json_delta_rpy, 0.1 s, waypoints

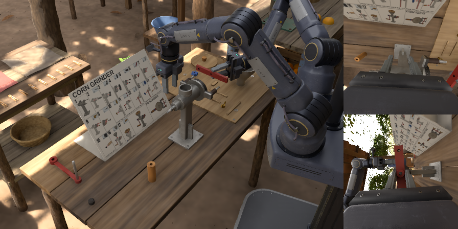R 453 -85 1021, 63 78 -4, 2 -7 -100, 24. L 568 107 1042, 0 0 -100, -25 -97 0, 43. Base. Camera 93 1148 1856, 32 -70 -64, -91 -41 -1

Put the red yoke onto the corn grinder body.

{"right": {"position": {"x": -0.6, "y": 32.2, "z": -4.0}, "rotation": {"roll": 3.4, "pitch": 1.0, "yaw": -0.5}, "grip": 0.00}, "left": {"position": {"x": 0.0, "y": 0.4, "z": -0.2}, "rotation": {"roll": -0.2, "pitch": -0.2, "yaw": 0.1}}}
